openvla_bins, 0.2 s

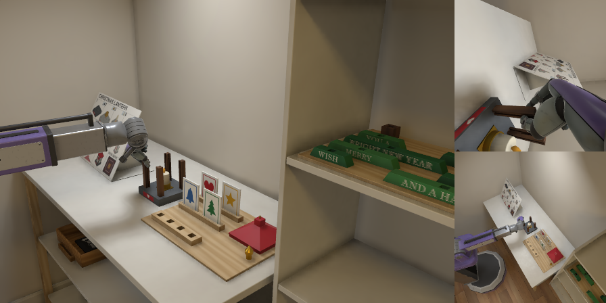R -295 41 1511, 39 63 67, -69 -28 66, 0, tips 16 33 121, 17 65 123, 7 33 70, -8 28 65, -17 30 57. Base. Camera 1494, 1 -94 -35

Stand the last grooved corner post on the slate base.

128 128 128 128 128 128 12 128 125 128 128 130 128 128 128 128 128 128 128 128 128 128 128 128 128
